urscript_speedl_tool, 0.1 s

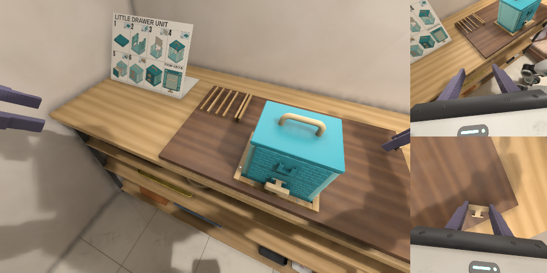R 600 432 368, -13 97 21, 85 0 52, 55. L -331 222 265, 57 71 41, 58 0 -81, 74. Base. Camera 487, 0 74 67, 100 0 0

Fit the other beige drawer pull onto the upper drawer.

speedl(in_tool([0.044, -0.109, -0.115, 0.06, 0.00, -0.32]), a=5) # right
rq_move(167) # right
speedl(in_tool([0.000, 0.000, 0.000, 0.00, 0.00, 0.00]), a=5) # left
rq_move(108) # left
set_base([0.000, 0.000, 0.00])
